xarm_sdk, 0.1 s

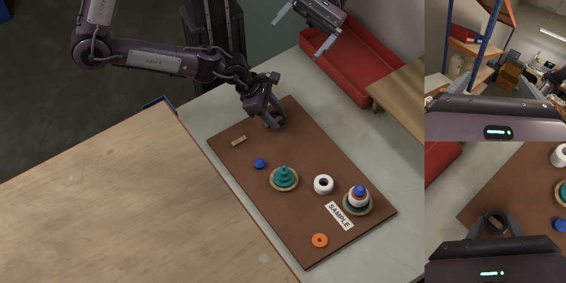R 255 32 38, 30 42 -86, 81 -59 0, 52. L 316 58 379, 48 -88 -7, -82 -47 31, 110. Base. Camera 1231 -412 1429, -57 15 -81, 38 92 -10
right.set_servo_cartesian([255.1, 32.4, 38.4, -180.0, -30.9, 54.0])
right.set_gripper_position(402)
left.set_servo_cartesian([315.8, 57.8, 378.6, 102.8, -71.2, 16.5])
left.set_gripper_position(850)
base.move(0.0, 0.0, 0.0)

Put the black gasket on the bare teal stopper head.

right.set_servo_cartesian([261.2, 31.1, 56.9, -179.9, -30.9, 53.5])
right.set_gripper_position(325)
left.set_servo_cartesian([315.9, 57.7, 378.5, 102.7, -71.2, 16.6])
